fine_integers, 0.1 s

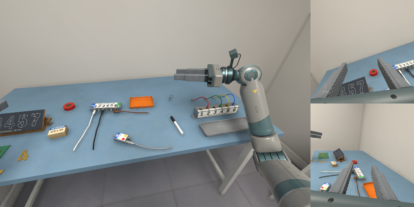R 636 -253 272, 51 85 -10, 86 -51 -2, 48. L 579 389 271, 98 -15 -11, -16 -97 -16, 80. Camera 138 -21 504, 79 -21 -58, -25 -97 0
63567,-25279,27183,-16906,-9383,-15111,4772,57916,38942,27089,-23078,3620,-20834,8036

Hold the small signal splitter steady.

62931,-24210,26005,-17120,-9449,-15072,4033,58496,37282,25847,-23554,3943,-20364,8036
